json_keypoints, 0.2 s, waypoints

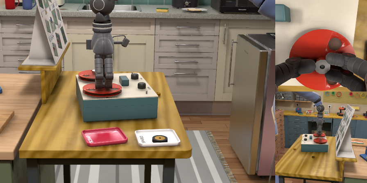R 725 78 100, 0 0 -100, -35 94 0, 15, tips 0 -20 158, 15 17 160, -15 18 160. Base. Camera 355 1443 512, 18 -94 -29, -98 -19 2
{"arm": {"points": [724.8, 77.7, 220.5, 730.9, 61.1, 100.5, 718.6, 94.3, 100.5], "thumb": [0.0, -20.5, 158.2], "index": [15.2, 16.9, 160.2], "middle": [-15.2, 17.8, 160.1]}, "base": [0.0, 0.0, 0.000]}

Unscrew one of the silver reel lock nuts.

{"arm": {"points": [726.3, 78.8, 220.1, 735.4, 74.7, 100.1, 716.5, 82.3, 100.1], "thumb": [0.0, -16.0, 156.3], "index": [15.2, 13.2, 158.3], "middle": [-15.2, 14.1, 158.2]}}
